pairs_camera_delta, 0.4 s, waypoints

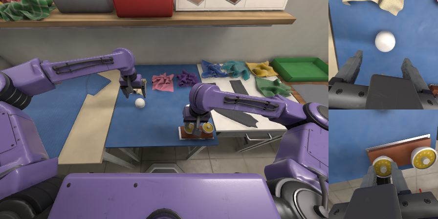R 124 73 514, 0 54 84, 100 2 -1, 33. L -153 -78 596, 0 54 84, 100 0 0, 85. Base. Head 0 57. Camera 564, 0 -54 -84

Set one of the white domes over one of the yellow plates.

R: position x=+23 y=-110 z=+65 rotation rx=+0.1 ry=+0.2 rz=-0.2 grip=+52 | L: position x=+0 y=+0 z=+0 | base forward=+0 left=+0 turn_left=+0.0 | head pan=+0.1 tilt=+0.0
